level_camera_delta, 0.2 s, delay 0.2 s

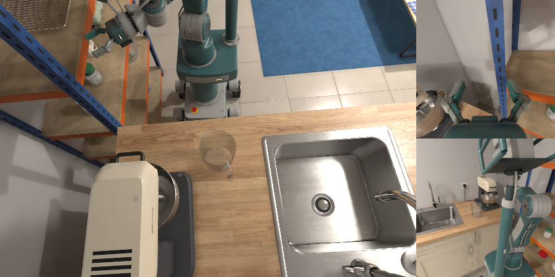R -348 489 451, -86 7 -51, -50 14 86, 70. Base. Camera 1775, -6 93 35, 100 7 0

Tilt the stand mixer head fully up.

R499500500500500500500 B526490554
